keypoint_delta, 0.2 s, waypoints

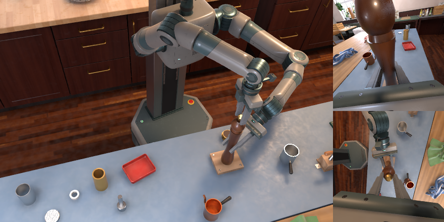R 326 1075 819, 0 100 0, 27 0 -96, 36. L 308 1269 806, -72 46 -52, -58 1 82, 39. Base. Camera 1426, 2 79 62, 100 -3 0

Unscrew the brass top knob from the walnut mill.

R500501500507499501493499498 L500500500506500491494500509 B500500500
